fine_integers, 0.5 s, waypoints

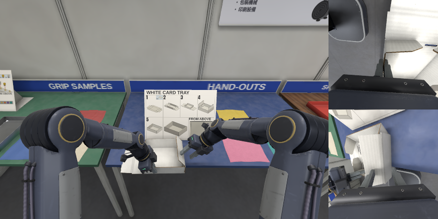R 525 -113 879, 4 55 -83, 2 -83 -55, 50. L 470 47 834, 0 -35 -94, 100 1 0, 2. Base. Camera 60 0 1511, 80 0 -61, 0 -100 0
52531,-11267,87879,-25544,-160,-602,4964,47005,4686,83363,20207,20337,-3604,215,0,0,0

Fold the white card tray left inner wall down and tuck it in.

52535,-10763,87719,-25806,-131,-479,5025,46961,4553,83313,20324,20305,-3617,0,-5,3,0
